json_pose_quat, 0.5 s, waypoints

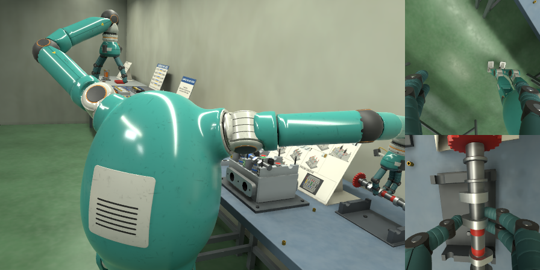R 385 -658 969, 0 16 -99, 71 -70 -11, 28, tips 0 -22 145, 12 23 146, -12 23 147. L 338 429 1256, 0 0 -100, 0 -100 0, 126, tips 0 75 145, 12 -74 147, -12 -74 147. Base. Camera -881 -451 1400, 91 33 -24, 36 -93 7
{"right": {"position": [0.385, -0.658, 0.969], "rotation": [0.074, -0.921, -0.380, -0.029], "gripper": 0.028, "thumb": [0.000, -0.022, 0.145], "index": [0.012, 0.023, 0.146], "middle": [-0.012, 0.023, 0.147]}, "left": {"position": [0.338, 0.429, 1.256], "rotation": [0.001, 1.000, 0.000, 0.002], "gripper": 0.126, "thumb": [0.000, 0.075, 0.145], "index": [0.012, -0.074, 0.147], "middle": [-0.012, -0.074, 0.147]}, "base": [0.000, 0.000, 0.000]}

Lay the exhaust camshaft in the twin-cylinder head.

{"right": {"position": [0.346, -0.591, 1.061], "rotation": [0.066, -0.920, -0.385, -0.025], "gripper": 0.013, "thumb": [0.000, 0.005, 0.132], "index": [0.012, 0.000, 0.137], "middle": [-0.012, -0.002, 0.137]}, "left": {"position": [0.337, 0.429, 1.256]}}
